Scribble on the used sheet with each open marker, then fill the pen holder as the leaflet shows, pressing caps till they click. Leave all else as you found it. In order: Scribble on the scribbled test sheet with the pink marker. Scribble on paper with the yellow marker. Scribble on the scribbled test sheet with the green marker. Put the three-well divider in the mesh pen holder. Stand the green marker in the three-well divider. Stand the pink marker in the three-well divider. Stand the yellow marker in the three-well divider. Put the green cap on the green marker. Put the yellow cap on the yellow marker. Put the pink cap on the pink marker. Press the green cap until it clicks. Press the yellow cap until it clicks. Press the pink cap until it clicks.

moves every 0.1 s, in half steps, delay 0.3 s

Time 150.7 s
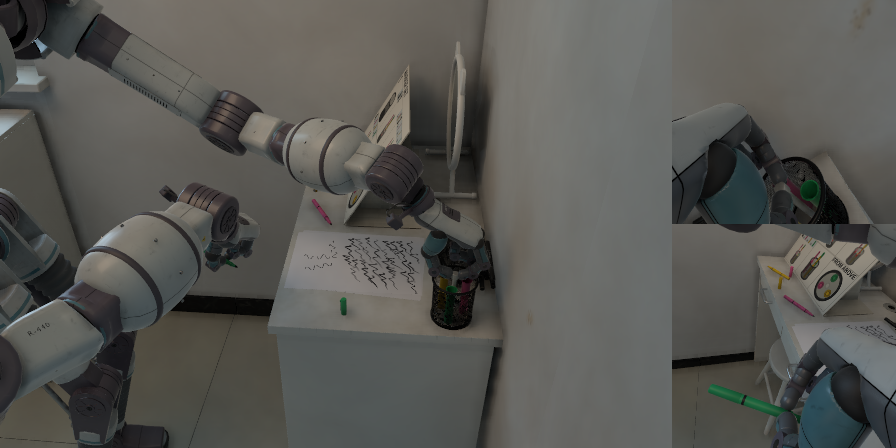C535 R441688494468594512561510579000t524545633i528569635m509556580e393628364 L555686480505600498401505509001t525458633i527430635m509444579e439641560

Lt500500499i500500501
Lt500500499i500499500
Lt500501500
Lt500501500i500499499
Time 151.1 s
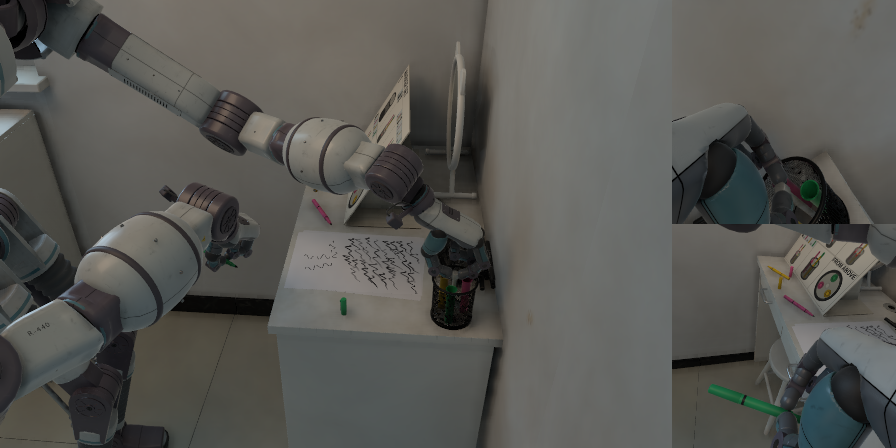C535 R441688494468594512561510579000t524545633i528569635m509556580e393628364 L555686480505600498401505509002t525459633i527429635m509444579e439641560

Lt500502500i500498500
Lt500506500i499494499m500500501
Li499493500m500501506
Lt500503500m500502509
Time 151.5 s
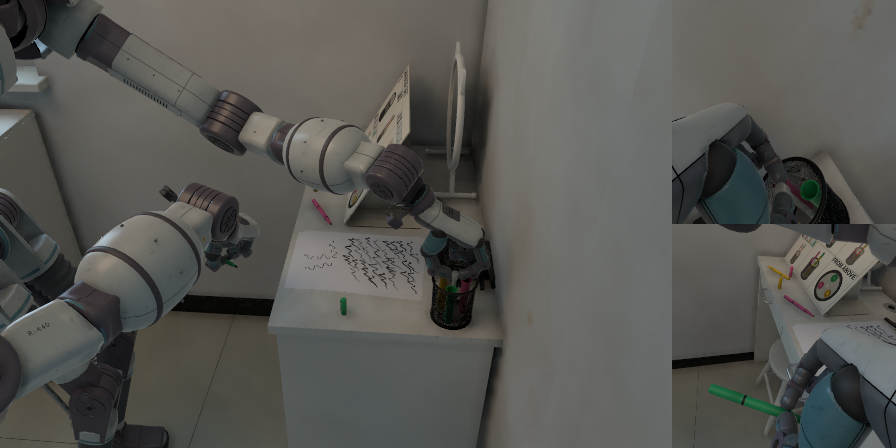C535 R441688494468594512561510579000t524545633i528569635m509556580e393628364 L555686480505600498401505509004t524460633i527427635m509444579e439641560

Lt500499500m500502509
Lm500500507
Lm500500505
hold
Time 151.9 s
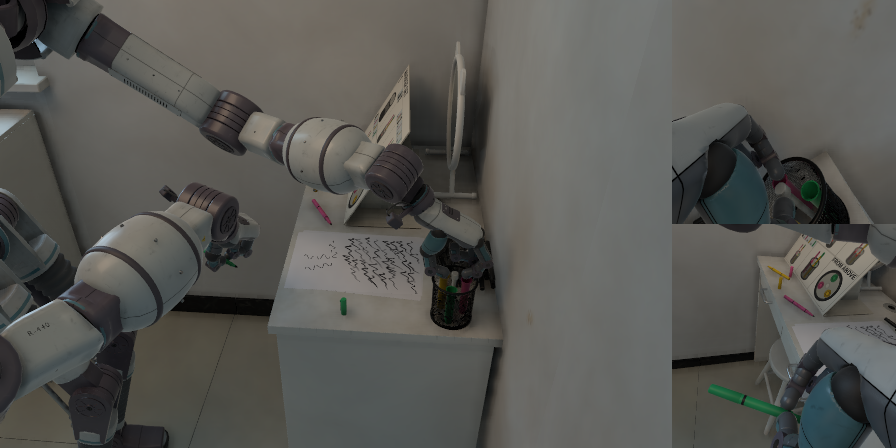C535 R441688494468594512561510579000t524545633i528569635m509556580e393628364 L555686480505600498401505509011t524465633i526421635m509446586e439641560

hold
L496472505
R504496499498500499500 L490446514
R524480497492504493500 L471444542500496500500
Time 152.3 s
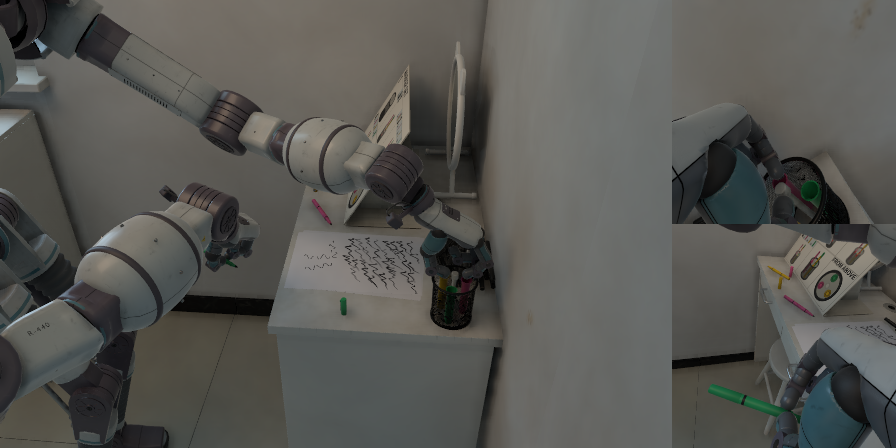C535 R441688494468594512561510579000t524545633i528569635m509556580e393628364 L555686480505600498401505509010t524463633i526420635m509446592e439641560

R548466493483506487500 L451458569500494500500
R567452490476508483500 L444466584499492502500e473526586
R578444489472510481500 L444464586499492502500
R582440488471510479500 L444466584501492504500
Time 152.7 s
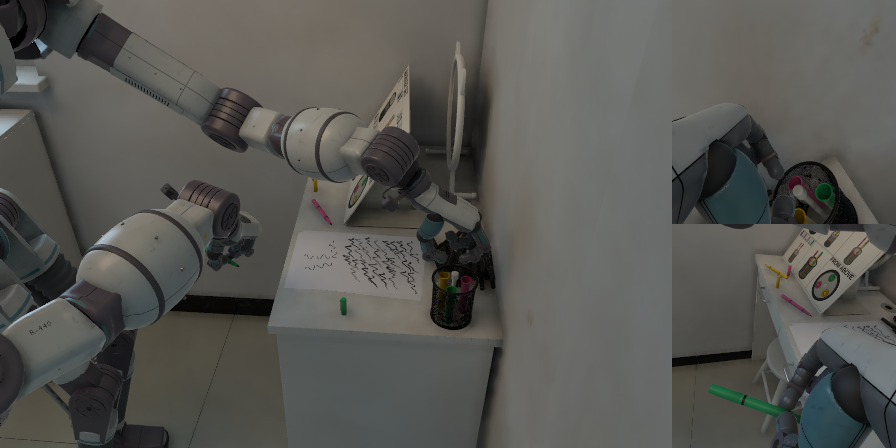C535 R446684493473596507563512576000t524545633i528569635m509556580e396628365 L549676488506600498400506507010t524463633i526420635m509446592e437644571

R582442488471510479500 L443468583501492504500
R583442487471512479500 L444464584501492504500
R583444487469512478500 L444466586501492504500e470504575
R582450488469510478500 L443466588501492502500e470502577
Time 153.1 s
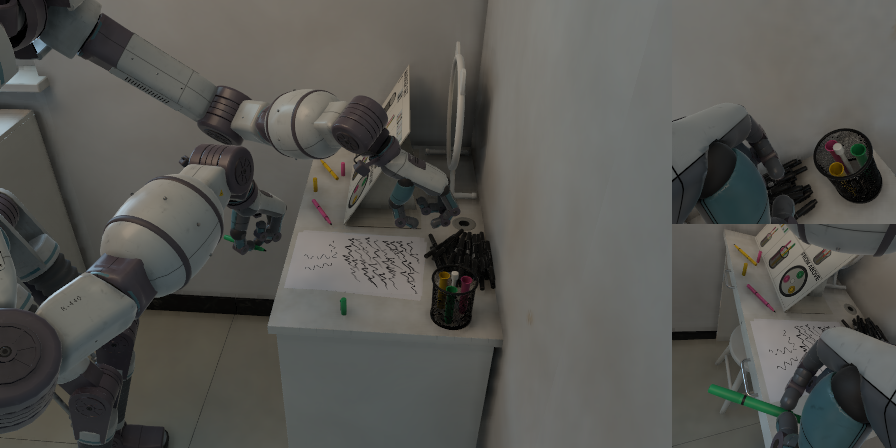C535 R462674490485599491570517569000t524545633i528569635m509556580e409627372 L538669505506600498400506501010t524463633i526420635m509446592e430649588

R582456488469510478500e568478547 L441466587501492502500e467502572
R582462488469510478500e564478546 L442468585501492504500e463502569
R584464489469510477500e557480548 L446468586501492504500e462496568
R583476487469510477500e551484548 L445480590501490504500e455498568
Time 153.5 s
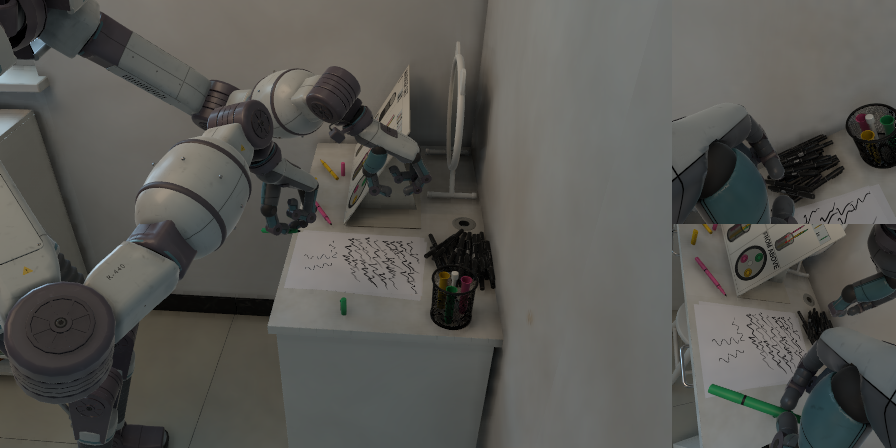C535 R480662486498596471578519559000t524545633i528569635m509556580e423623381 L526661523506600499400506496010t524463633i526420635m509446592e422650605

R583482487469510478500e549484546 L446486593501490502500e450498571
R584488489469510478500e545484546 L447496595501490504500e444498571
R584494489471510477500e541486545 L453504597499490504500e440496572
R585500487471510477500e537488544 L455514597499492502500
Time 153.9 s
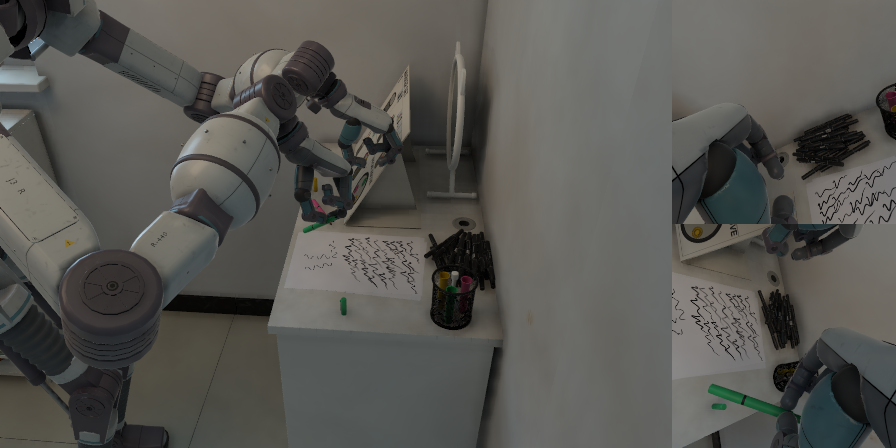C535 R499655482510586450586518548000t524545633i528569635m509556580e435619391 L514655543505600499401504489010t524463633i526420635m509446592e412650621

R583508487469510478500e534492547 L457526598501492502500
R585510487469510478500e534492549 L462532595501490502500
R585518487471508477500e531496551 L464540594501490502500
R585522485471508477500e529498552 L468550591499492502500
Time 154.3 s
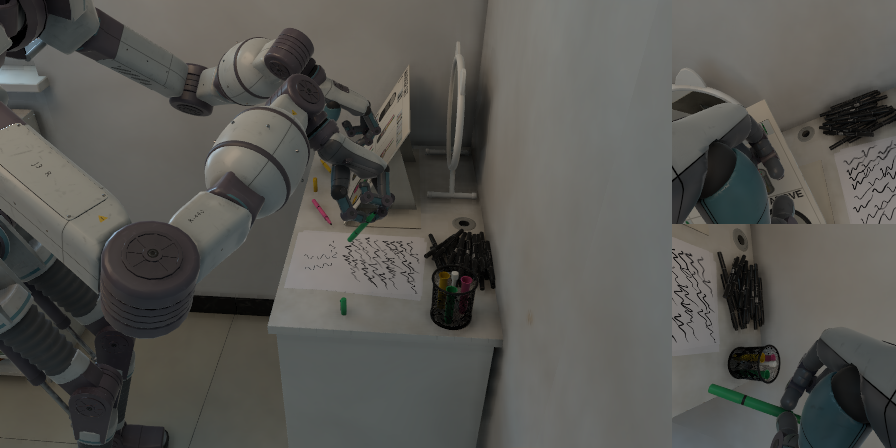C535 R520654478517569430592513536000t524545633i528569635m509556580e443617401 L502658567504600499402503481010t524463633i526420635m509446592e397649636

R585520485469508477500e528498556 L472552588499492502500
R585520485469508478500e526500560 L473558586499490502500
R581522486473508480500e524502561 L473562586499490502500
R568518488478506481500e520502554 L475560586500492500500
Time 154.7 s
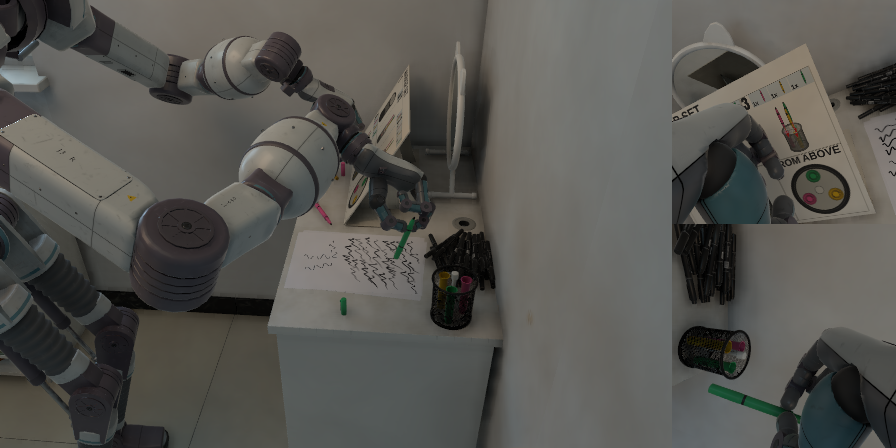C535 R539657474520549415596505526000t524545633i528569635m509556580e450616413 L495668587502600500403502475010t524463633i526420635m509446592e380646649

R548514491483504487500 L475558586502492501500
R524508495490500493500 L473560586502492501500
L476558585500492500500
L474560584500492500500
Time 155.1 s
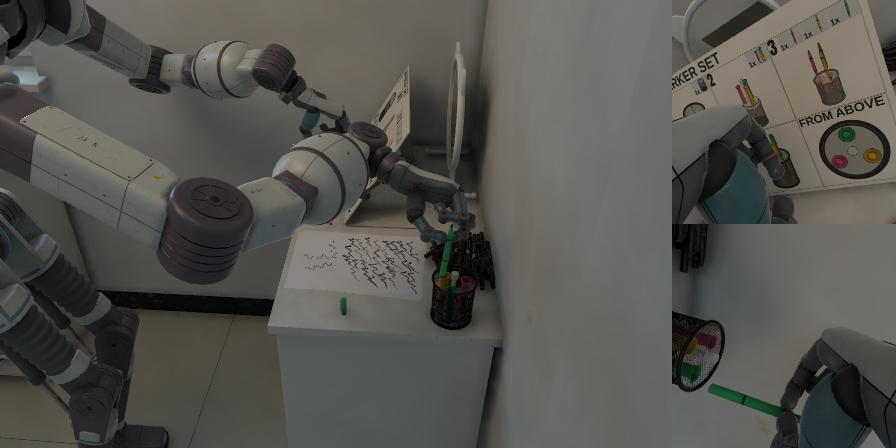C535 R553659471520532407598497520000t524545633i528569635m509556580e454616425 L490680603501600500405501469010t524463633i526420635m509446592e365642657

R500502500 L474558582500492500500
L480548569500492500500
L486536548500494500500
L493518525
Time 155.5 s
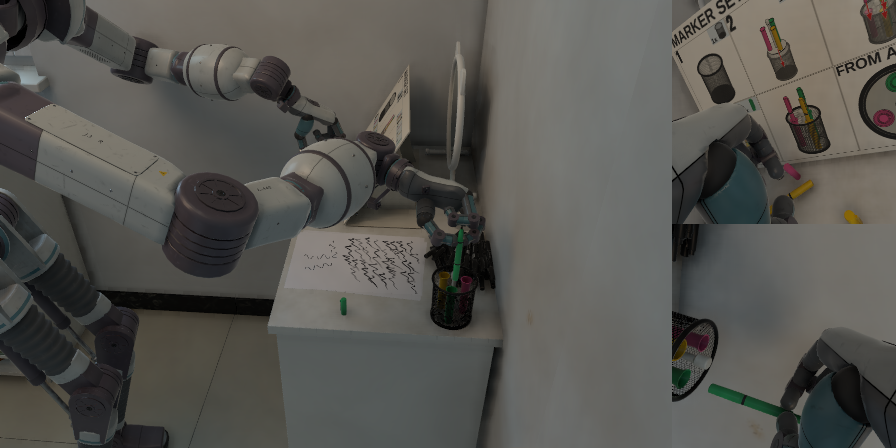C535 R555660471520529407598496520000t524545633i528569635m509556580e454616426 L484693622501600500407501463010t524463633i526420635m509446592e353637663

hold
hold
hold
R497520503
